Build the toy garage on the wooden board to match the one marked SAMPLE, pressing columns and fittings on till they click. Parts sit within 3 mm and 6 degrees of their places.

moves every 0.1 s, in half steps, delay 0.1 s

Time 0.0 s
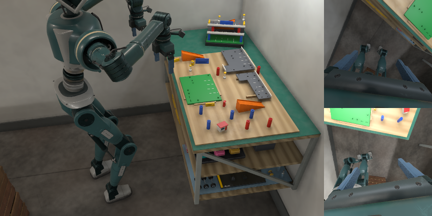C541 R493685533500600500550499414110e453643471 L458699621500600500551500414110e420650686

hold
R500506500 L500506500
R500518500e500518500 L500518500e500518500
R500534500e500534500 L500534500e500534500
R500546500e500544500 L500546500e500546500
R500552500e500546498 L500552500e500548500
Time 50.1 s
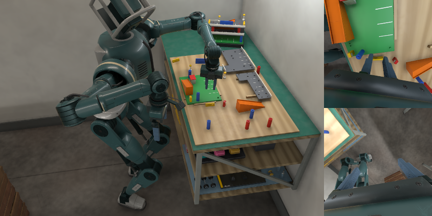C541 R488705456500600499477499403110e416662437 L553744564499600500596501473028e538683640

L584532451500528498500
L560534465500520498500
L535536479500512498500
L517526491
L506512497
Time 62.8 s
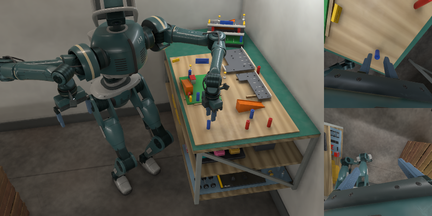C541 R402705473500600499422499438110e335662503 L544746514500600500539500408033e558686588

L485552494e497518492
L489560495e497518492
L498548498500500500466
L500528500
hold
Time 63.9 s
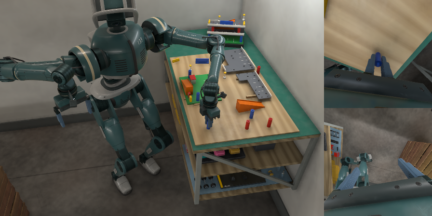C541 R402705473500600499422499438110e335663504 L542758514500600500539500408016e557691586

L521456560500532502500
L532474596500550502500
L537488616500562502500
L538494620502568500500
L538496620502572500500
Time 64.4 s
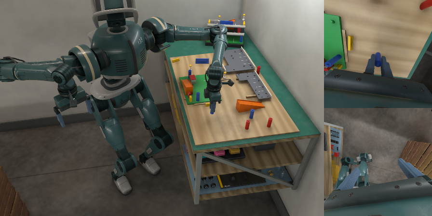C541 R402705473500600500422499438110e335663504 L550749535500600498500498400016e562687606

L539498618502572500500e493492620
L536500612502564500500
L533502602502554500500
L523512577502538502500
L517518550502524502500
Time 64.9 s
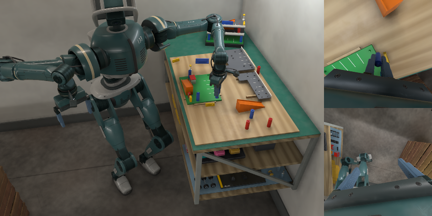C541 R402705473500600500422500438110e335662503 L560749563500600499446499416016e560686637

L508518525502512500500
L503510508
L500504500
hold
hold
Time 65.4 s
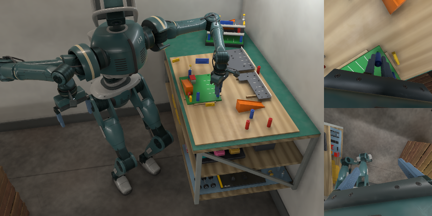C541 R402705473500600499422499438110e335662503 L562752568500600500439500420016e558687643

L500500500
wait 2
L504502499
L506504499
L504508499
L502512500
L500516502
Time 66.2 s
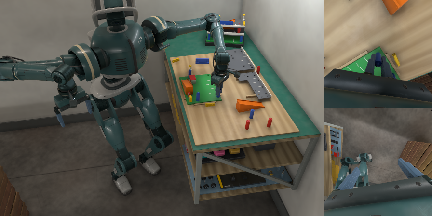C541 R402705473500600499422499438110e335662503 L562754568500600500440500420016e558687642

L500516500
L500510500
L500508500
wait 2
L500512500
L500518500
L500520500
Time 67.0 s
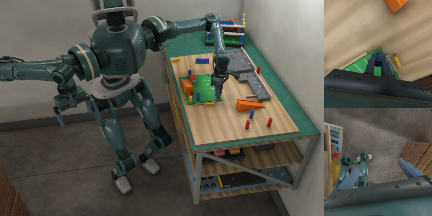C541 R402705473500600499422499438110e335662503 L562756568500600500440500420016e558688642

L500520500
hold
L500518500
L500506500
L500494500
L500492500
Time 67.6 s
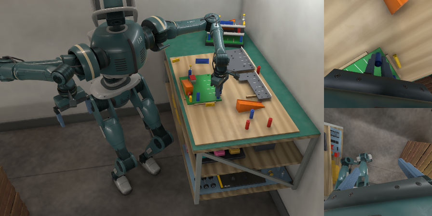C541 R402705473500600499422499438110e335662503 L562756568500600499440500420016e558688642

hold
hold
hold
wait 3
L500502500
L500506500500500502513
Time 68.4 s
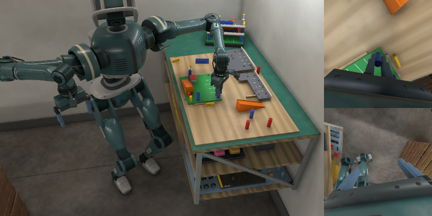C541 R402705473500600499422499438110e335662503 L563755568500600499440500420016e558688643

hold
hold
hold
L500496500
L500468500
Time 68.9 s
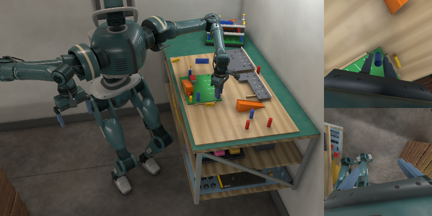C541 R402705473500600499422499438110e335662503 L562756568500600499440499420029e558688642

L503438495500498500500
L529428474500488500500
L555436448500478500500
L576462424502470500500e522482418
L587490415502464500504e522484398
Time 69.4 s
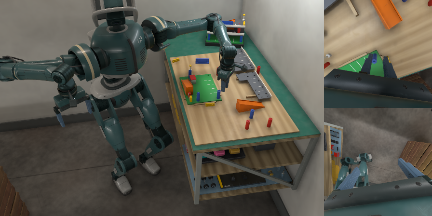C541 R402705473500600499422499438110e335662503 L570741560499600499449499414029e560685638

L594504410500460498500
L592508410500460498500
L587508417500466498500
L580512424499472496500
L558520443499478496500
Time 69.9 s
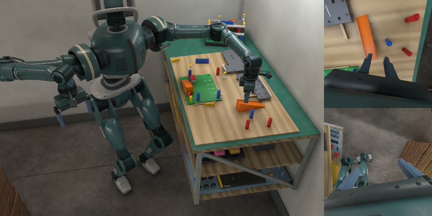C541 R402705473500600499422499438110e335662503 L593742537498600500480499402033e562684608

L537530464499486496500
L520524483
L509512495
hold
hold
